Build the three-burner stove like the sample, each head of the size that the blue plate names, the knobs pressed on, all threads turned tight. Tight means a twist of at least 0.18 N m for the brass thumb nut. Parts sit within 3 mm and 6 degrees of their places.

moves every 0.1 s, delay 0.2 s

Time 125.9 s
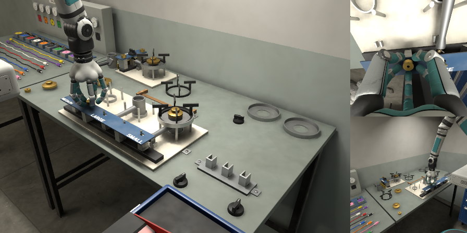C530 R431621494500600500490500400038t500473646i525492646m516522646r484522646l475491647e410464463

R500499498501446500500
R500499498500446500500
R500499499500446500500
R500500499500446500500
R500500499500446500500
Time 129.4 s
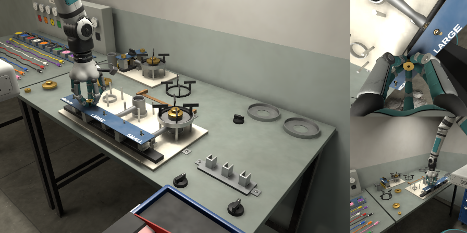C530 R431621494500600500411500454023t500481647i518494647m512516647r489516647l481494647e410464463

R500499498500555500500i486504492
R500499499500554500500i486503492
R500499499500554500500r507487492
R500499499501554500500
R500499499501554500500
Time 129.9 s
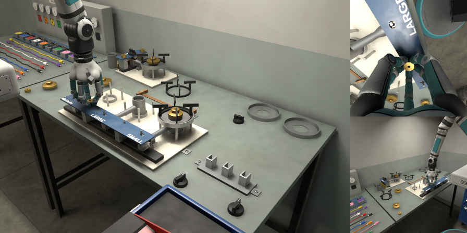C530 R431621494500600500419500558020t500483647i517495646m511515647r490515646l483495647e410464463

R500499499500554500500
R500499499500554500500
R500499499500554500500
R501499499500555500500
R501499499500555500500
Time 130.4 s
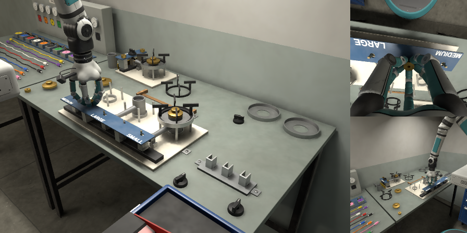C530 R431621493500600500505500600020t500483647i517495646m511515647r490515646l484495647e410464463

R501499499501554500500
R501499499501554500500
R501498499500554500500i486502493l515506492
R501498499500554500500
R501499499500554500500
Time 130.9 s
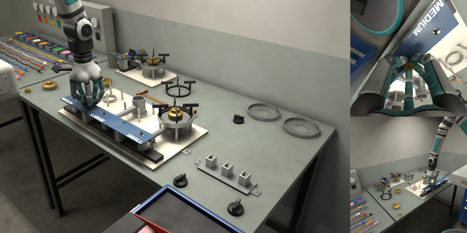C530 R431621494500600500587500549020t500483647i517495646m511515647r490515646l484495647e410464463

R501499499500555500500
R501498499500555500500
R501498498500554500500
R501499498500554499500
R501499498500554499500
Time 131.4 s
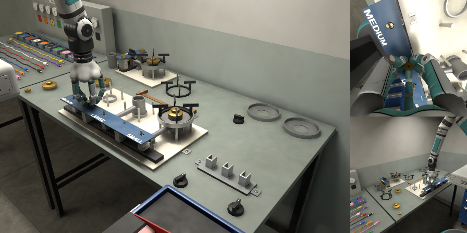C530 R431621494499600500588500453020t500483647i517494646m511515647r490515646l483495647e410464463

R501498498500554500500
R501498498500554500500
R501499498500553500500t500510495i490502494m492490493r505491494l512504493
R500498498500543500500t500503498i497501498m497496498r502497498l504502498
R500498498500531500500t500499500i501500500m501500500r500501500l499500500
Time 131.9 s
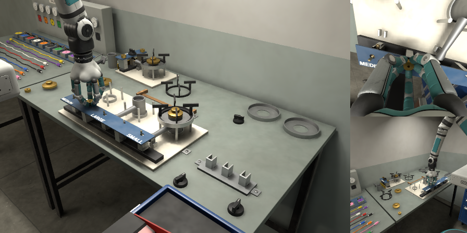C530 R431621494500600500508500400020t500483647i516494646m511515647r490515646l483495647e410464463

R500499498500517500500m501500500
R500500498500502500500t500499500i501500500m500501500r500501500
R500500498500478500500i501500500m500501500r499500500l500500499
R500500499500457499500t500498500i503499500m501503500r498502500l498499500
R500499499500448499500t500494499i505498500m503505499r496505500l494498499
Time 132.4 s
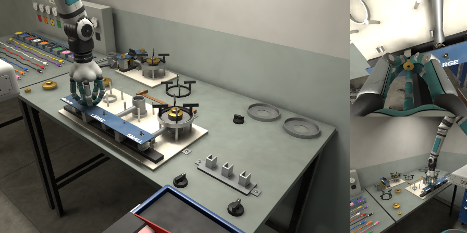C530 R431621494500600500462500408024t500481648i518494646m513516647r489517646l481494648e410464463

R500499498500446500500t500495499i505498500m502503499l494498499
R501499498500446500500i503499500r497503500l496499499
R501499499500446500500r499501500l499500500
R500499499500446500500r500499500
R500499499500446500500
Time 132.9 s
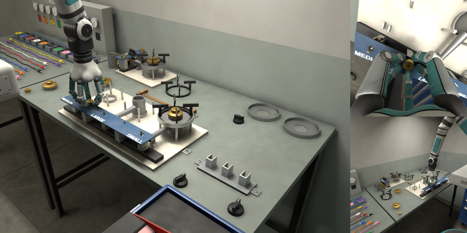C530 R431622493500600500549500413034t500475647i523492646m514520646r485521646l476492647e410464463

R500499499500446500500l501500500
R500499499500446501500
R500500499500446501500
R500500498500446500500
R500499498500445500500
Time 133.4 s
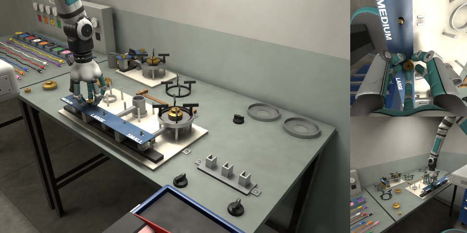C530 R431621494500600500599500484033t500475647i523492646m514520646r485520646l476492647e410464463

R500499499500445500500
R500499499501446500500
R500499499501446500500
R500499499500446500500
R500499499500446500500
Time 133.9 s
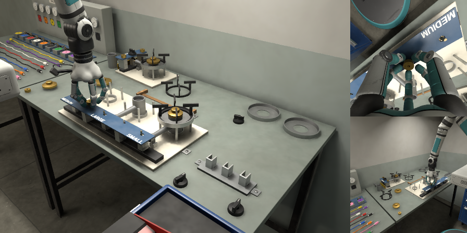C530 R431622494500600500558500581033t500475647i523492646m514520646r485520646l477492647e410464463

R500499499500446500500
R500499498500446500500
R500500498500445500500
R500500499500445500500
R501499499500446500500
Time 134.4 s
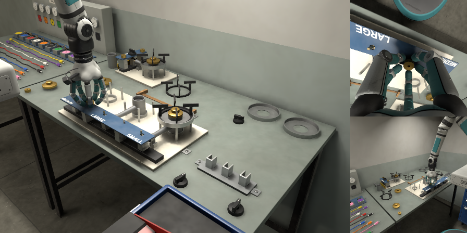C530 R431621494500600500463500593033t500475647i523492646m514520646r485520646l477492647e410464463

R500499499501446500500
R500499499501446500500
R500499498500446500500
R500499498500446500500
R500499499500448500500t500502500i499500500m499499500l502501500
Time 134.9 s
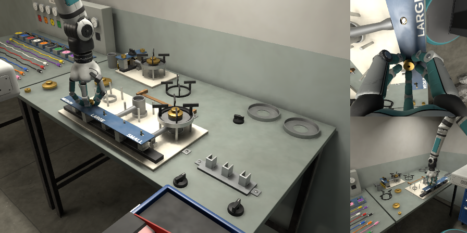C530 R431622494500600500402500518033t500475647i523492646m514520646r485520646l477492647e410464463

R500499499501457500500t500505500i496501500m497496500r502497500l505502500
R500499499501469500500
R500499498500483500500t500505500i496502500m497496500r503497500l505502500
Rt500505500i495502500m497496500r503496500l505502500
R500500499t500505500m497496500l501500499
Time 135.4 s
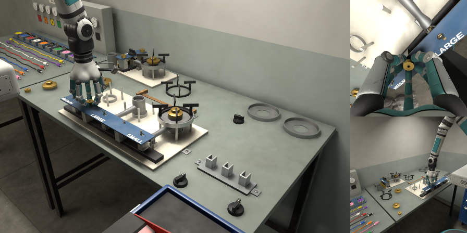C530 R431621494500600500418500443029t500478647i522493647m513518647r486519646l479493647e410464463

Rt500500499m500499500r502496500l500500499
R500500498500504500500t500503498i496501497m497496497r502497498l506502497
R500500499500522500500t500507496i491503495m494492494r505493495l512504495
R500500499500542500500t500512495i486505492m491488492r508489492l517505492
R500499499500553500500t500512494i485505492m490488492r508488492l517505491
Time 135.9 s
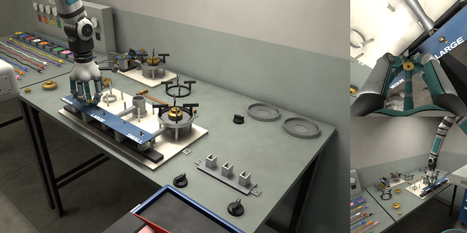C530 R431621494500600500423500437022t500481647i518494647m511515647r489515647l481494647e410464463

R500499498500555500500l517504491
R500499498500554500500m489488491l517503491
R500499499500554500500
R500499499500555500500
R500499499500555500500
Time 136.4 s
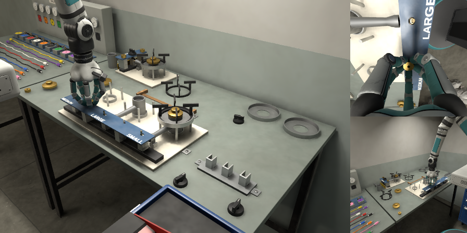C530 R431622494500600500401500512019t500483646i517495646m511514646r490515646l482496647e410464463

R500499499500554500500
R500499499500554500500
R501499499500554500500
R501499499500555500500
R501499499500555500500
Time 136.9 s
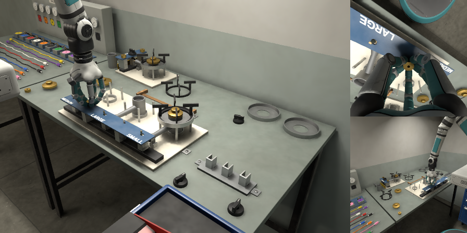C530 R431622494500600500466500594019t500483646i517495646m511514646r489515646l483495647e410464463

R501499499500554500500l517502492
R501499499500554500500
R501499499501555500500
R501499499501555500500
R501499499500555500500
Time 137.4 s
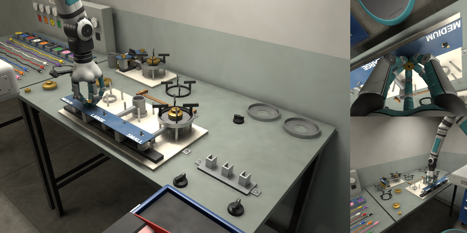C530 R431622494500600500561500579019t500483646i517495646m511514646r490515646l483495647e410464463

R501499499500554500500
R501499499500554500500
R501499498500555500500
R501499498500555500500
R500498498500554499500
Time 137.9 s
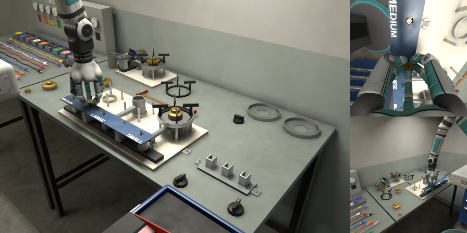C530 R431622494500600500600500491019t500483646i517495646m511514646r489514646l483495647e410464463

R500498498500554499500
R500499498500555500500m489489492r508490493l517502490
R501499498500555500500
R501498498500554500500
R500498499500552499500t500508496i489503494m492492494r506492495l513502493
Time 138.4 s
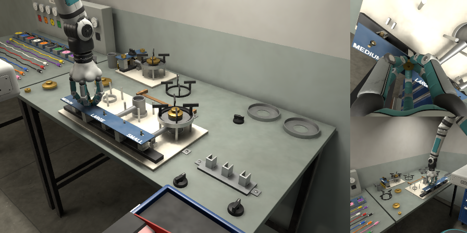C530 R431622494500600500554500416019t500483646i517495646m511514646r489514646l483494647e410464463

R500498499500543499500t500503498i496501498m498497498r502497498l505501498
R500498499500531500500t500499500i501500500m501500500r500501500l500500501
R500499498500517500500l499500500
R500500498500503500500t500499500i501500500m500501500
R500500499500479500500r499500499l500499499
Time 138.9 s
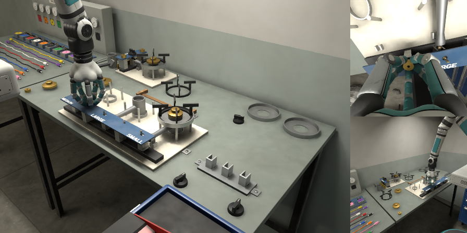C530 R431622494500600500464500407021t500482647i518494647m511515647r489515646l481494648e410464463

R501500499500457500500t500497499i503499499m501503499r498502499l498499499
R500499499500447500500t500494500i505498500m503504500r497505500l495498500
R500499499501446500500t500494500i504498500r497506501l496499500
R500499498501446500500t500497500r498503501
R500499498500446500500r500500501
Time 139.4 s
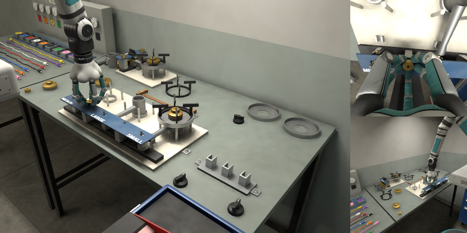C530 R431622494500600500510500400027t500478646i521494646m512517646r487518645l479493647e410464463

R500499499500446500500t500501500
R500499499500446500500
R500500499500446500500
R500500499500445500500
R500499499500445500500
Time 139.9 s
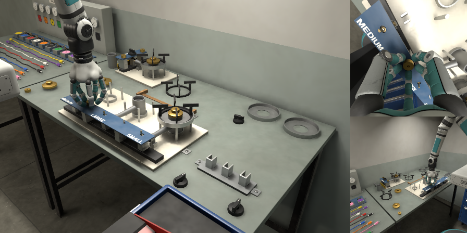C530 R431622494500600500589500454033t500475647i523492647m514519647r485520647l477493647e410464463

R500499498500446500500
R500499498500446500500
R501499499500446500500
R501499499500446500500
R500499499500446500500
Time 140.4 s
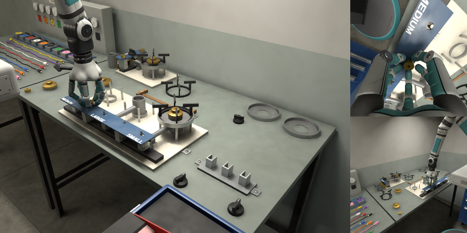C530 R431622494500600500586500551033t500476647i523492647m514519647r486520647l477493647e410464463

R500499498500446500500
R500499499500446500500
R500500499500446500500
R500500499500446500500
R500499499500445500500
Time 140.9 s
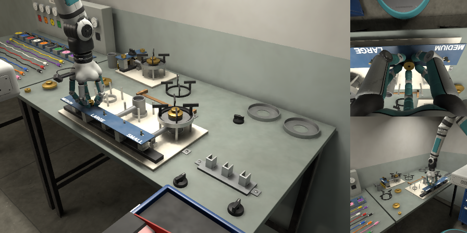C530 R431622494500600500503500600033t500476647i523492647m514519647r486520647l477493647e410464463

R500499499500445500500
R500499498500446500500
R500499498500446500500
R500499499500446500500
R500499499500446500500
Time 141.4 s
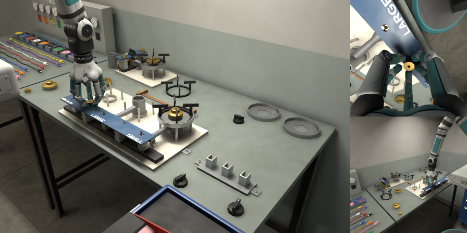C530 R431622494500600500417500556033t500476647i523492647m514519647r486520647l477493647e410464463

R500499499500446500500
R500499498501448500500t500502500i499501500m499499500r501498500l503501500
R500499498501457500500t500505500i495502500m497496500r503496500l506502500
R500499499500469500500t500505500r503496500
R500500499500483500500t500505500i495501500m497496500r503495500l506502499
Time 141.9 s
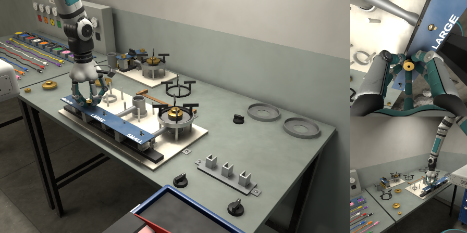C530 R431622494500600500405500470033t500476647i523492647m514519647r486520647l477493647e410464463

R500500499500494500500t500505500i495501500m496496500r504495500l506502499
Rt500501500i495501500m496496500r501499500l501500500
Rt500502499i499501499m499498499r502497498l502501499
R500500498500504500500t500506497i493502496m495493495r506492495l509503495
R500500499500523500500t500512494i486505491m491487490r511485490l517506490
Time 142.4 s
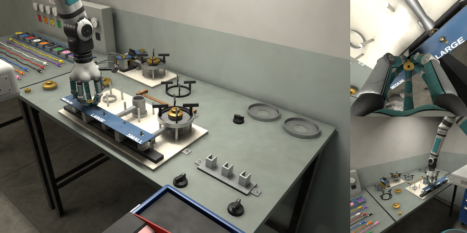C530 R431622494500600500423500436022t500481647i518494647m511516648r488516648l482494648e410464463

R500499499500543500500t500512493i485505491m490486490r511485490l518506490
R501499498500552500500t500512493i484506490m489486490r511484489l518505489
R501499498500554500500t500514493i482508489m487485489r512482488l520505488
R500499498500554500500t500515492i481508488m486483487r513480486l522505487
R500498499500554500500t500515491i480509487m486482486r513479485l523505486
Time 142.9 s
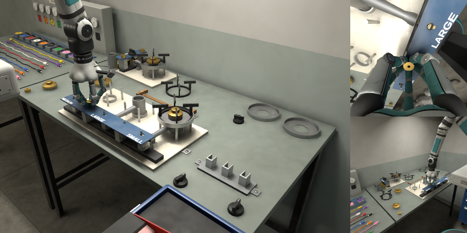C530 R431622494500600500402500482020t500483646i516493646m511514647r489515647l483496647e410464463

R500498499500554500500
R500499499500554500500
R500498499500554500500
R500498499500555500500
R500498499500555500500
